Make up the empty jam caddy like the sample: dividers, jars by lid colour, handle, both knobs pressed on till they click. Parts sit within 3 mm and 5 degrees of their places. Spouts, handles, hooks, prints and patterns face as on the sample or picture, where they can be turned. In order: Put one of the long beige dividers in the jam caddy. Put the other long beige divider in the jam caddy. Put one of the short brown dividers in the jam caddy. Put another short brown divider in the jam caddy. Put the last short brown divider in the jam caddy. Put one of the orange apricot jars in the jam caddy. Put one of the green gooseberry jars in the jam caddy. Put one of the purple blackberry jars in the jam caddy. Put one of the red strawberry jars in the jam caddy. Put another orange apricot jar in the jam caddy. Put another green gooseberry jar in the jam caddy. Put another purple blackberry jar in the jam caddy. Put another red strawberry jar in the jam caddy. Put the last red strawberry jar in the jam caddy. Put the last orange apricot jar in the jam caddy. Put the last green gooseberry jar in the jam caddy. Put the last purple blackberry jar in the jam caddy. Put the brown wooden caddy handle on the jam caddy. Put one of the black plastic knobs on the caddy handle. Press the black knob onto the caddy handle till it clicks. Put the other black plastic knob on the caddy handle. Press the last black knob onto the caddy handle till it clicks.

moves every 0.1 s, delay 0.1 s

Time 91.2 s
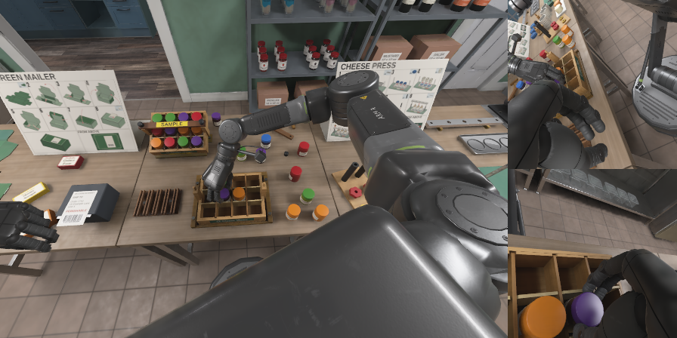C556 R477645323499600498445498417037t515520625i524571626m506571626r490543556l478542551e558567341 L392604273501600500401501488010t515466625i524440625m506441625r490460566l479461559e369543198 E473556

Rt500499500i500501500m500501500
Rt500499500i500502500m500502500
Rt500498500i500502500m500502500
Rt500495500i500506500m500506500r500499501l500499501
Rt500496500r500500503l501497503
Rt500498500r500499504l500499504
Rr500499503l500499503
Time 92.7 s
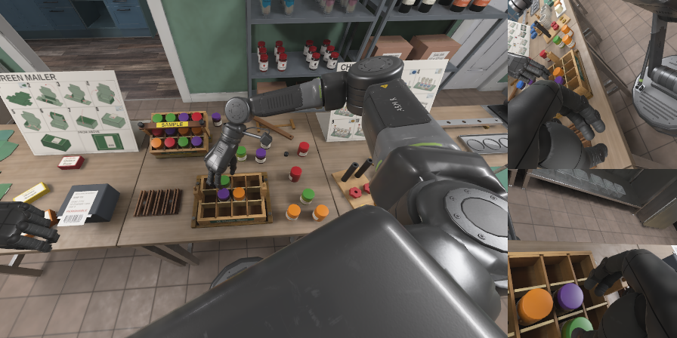C556 R480632332498600498434498425047t515516625i524578626m506578626r490540565l479539560e567559341 L392604273501600500401501488010t515466625i524440625m506441625r490460566l479461559e369543199 E473556

R521495551500525500500
R521498551500525500500
R520499551500525500500e515496495
R520500551501526500500e512496496
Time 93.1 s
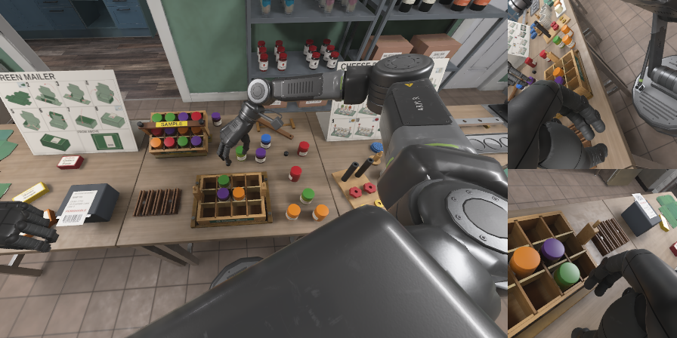C556 R490629355498600499410497456047t515516625i524578626m506578626r490540566l479539560e578557338 L392604273501600500401501488010t515466625i524440625m506441625r490460566l479461559e369543198 E473556

R520499551501526500500e509497497
R520499550500525500500e507499497
R521499551500525500500e504499498
R521499551501525500500e500499500
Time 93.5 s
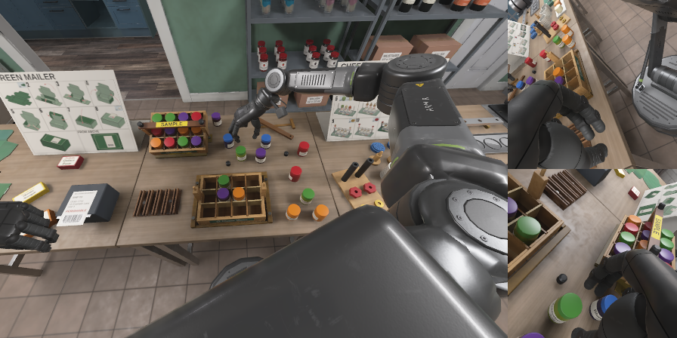C556 R497629374498600499401498487047t515516625i524578626m506578626r490540566l479539560e580557337 L392604273501600500401501488010t515466625i524440625m506441625r490460566l479461559e369543198 E473556

R520499551501525500500e497500501
R520499551501525500500e493499503
R520500550501525500500e489501505
R519498549501524500500e486501505
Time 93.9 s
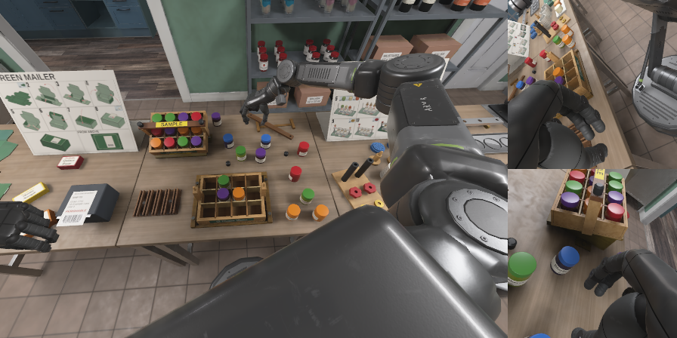C556 R505629395497600500403498523047t515516625i524578626m506578626r490540566l479539560e579557338 L392604273500600500401500488010t515466625i524440625m506441625r490460566l479461559e369543198 E473556

R518498547501522500500e482501505
R515499537501517500500e483502505
R510499525501511500500e486503504
R506500512e492503502
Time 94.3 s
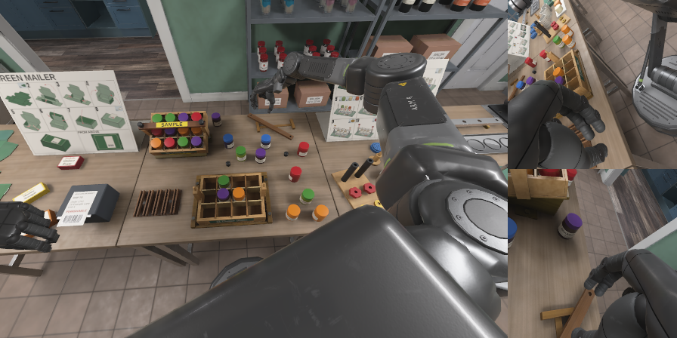C556 R513629414497600501414497551047t515516625i524578626m506578626r490540566l479539560e572558339 L392604273500600500401500488010t515466625i524440625m506441625r490460566l479461559e369543198 E473556

R502499504500502500500e496501500
Re499501499
R500498499
hold
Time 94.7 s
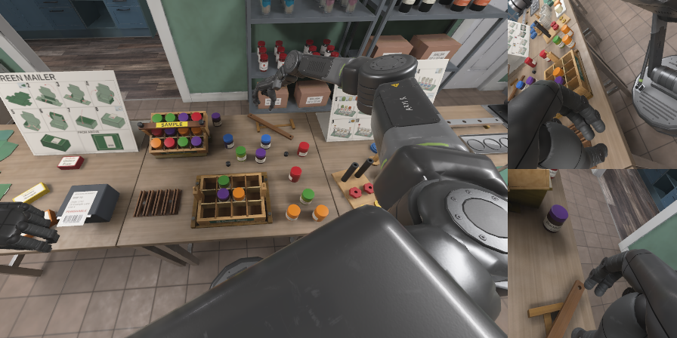C556 R514630418497600501417497555047t515516625i524578626m506578626r490540566l479539560e570559340 L392604273500600500401500488010t515466625i524440625m506441625r490460566l479461559e369543198 E473556

hold
hold
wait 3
B502501504
B507502515
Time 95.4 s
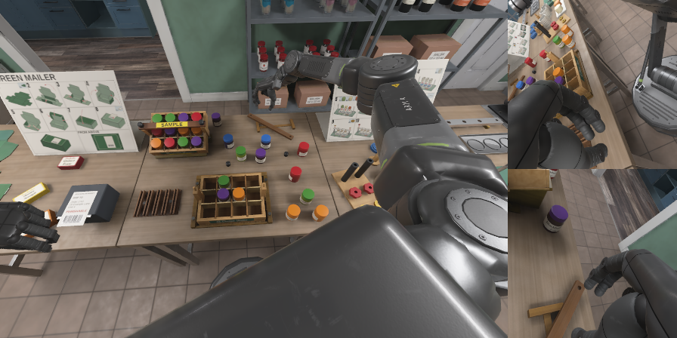C556 R514630418497600501417497555047t515516625i524578626m506578626r490540566l479539560e570559340 L392604273500600500401500488010t515466625i524440625m506441625r490460566l479461559e369543198 E473556

B515505531
B522507545
L497501502500500500500 B528510557
B531511565
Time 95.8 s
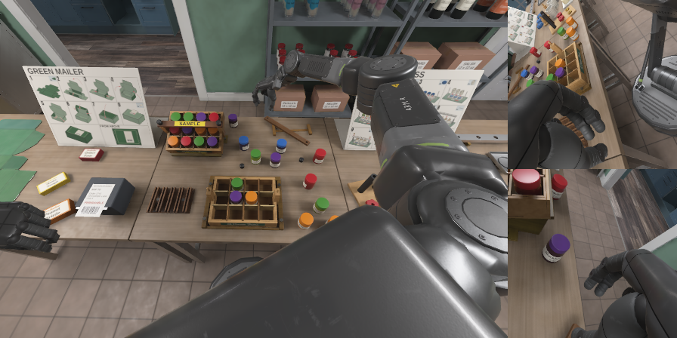C556 R513629418497600501417497555047t515516625i524578626m506578626r490540566l479539560e572559338 L391604273500600500401500488010t515466625i524440625m506441625r490460566l479461559e368543201 E473556

R498499500 B533512569
B533512569
B530511563
B526509554
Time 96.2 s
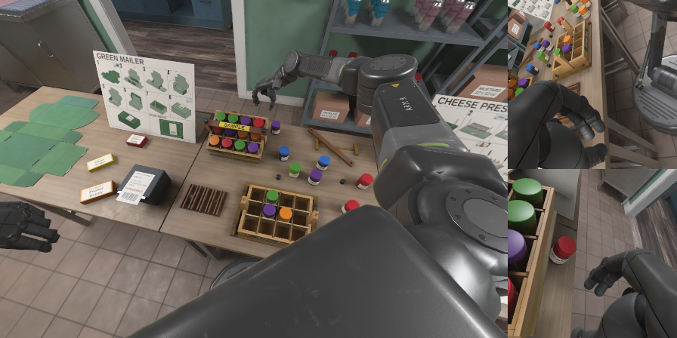C556 R514630417498600501417498555047t515516625i524578626m506578626r490540566l479539560e574559336 L392604273500600500401500488010t515466625i524440625m506441625r490460566l479461559e370543199 E473556

R502497497501500500500 B520507543
R502498498 B513505528
B506502512
hold
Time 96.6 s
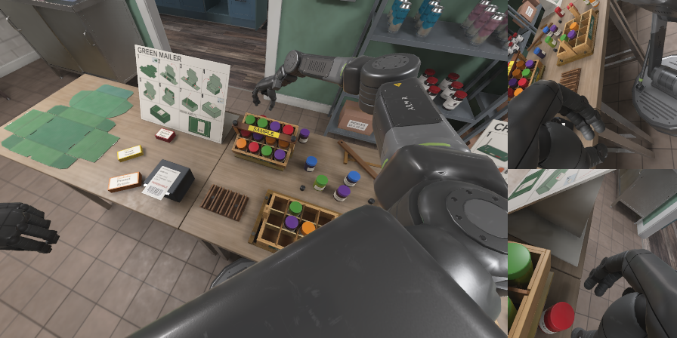C556 R514629417498600502417498555047t515516625i524578626m506578626r490540566l479539560e572558339 L392604272500600500401500488010t515466625i524440625m506441625r490460566l479461559e370543197 E473556

hold
hold
hold
hold
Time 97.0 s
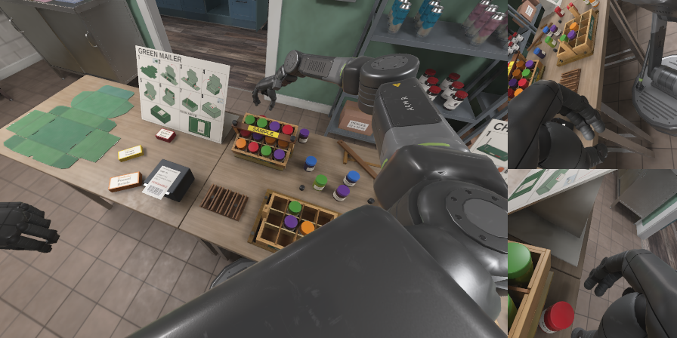C556 R514629418498600502417497555047t515516625i524578626m506578626r490540566l479539560e570559340 L392604273500600500401500488010t515466625i524440625m506441625r490460566l479461559e368543198 E473556

hold
hold
hold
hold
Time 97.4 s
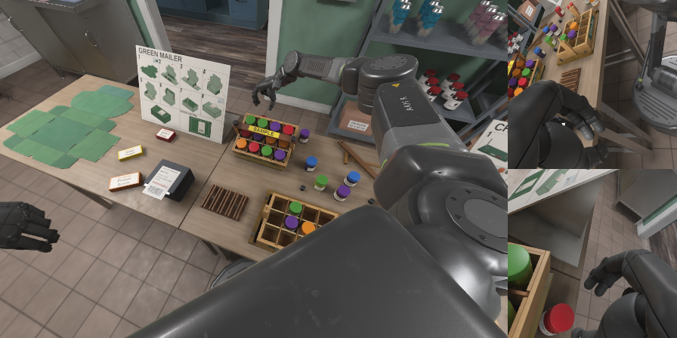C556 R514630417498600502417497555047t515516625i524578626m506578626r490540566l479539560e570559340 L392604273500600500401500488010t515466625i524440625m506441625r490460566l479461559e369543198 E473556

hold
R500507499500501500500
R499516499500502500500
R499522499500503500500
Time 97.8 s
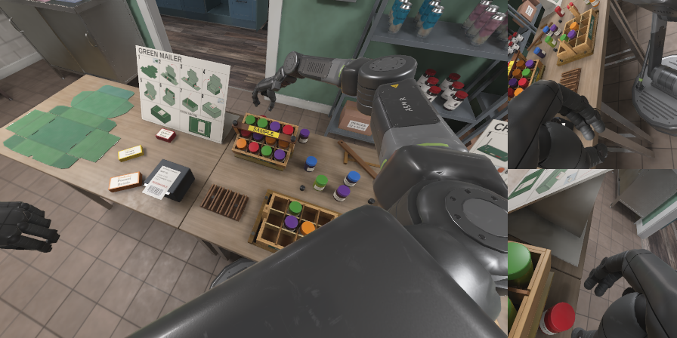C556 R514632417498600502417497556047t515516625i524578626m506578626r490540566l479539560e570559340 L392604273500600500401500488010t515466625i524440625m506441625r490460566l479461559e369543198 E473556

R499523499500504500500
R499524498500504500500
R499523498
R501520499
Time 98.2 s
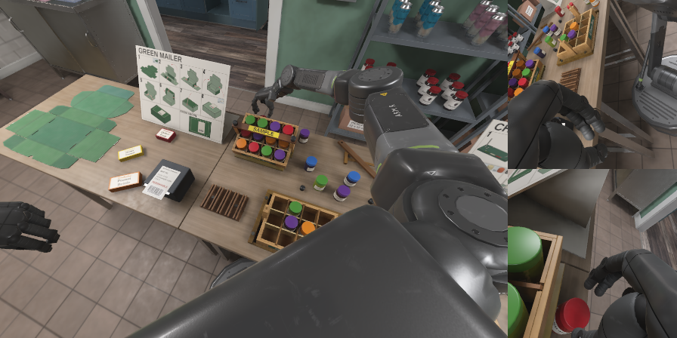C556 R513643417498600501420498560047t515516625i524578626m506578626r490540566l479539560e567566340 L392604273500600500401500488010t515466625i524440625m506441625r490460566l479461559e369543198 E473556

R500515499
R500508499
R501503499
hold
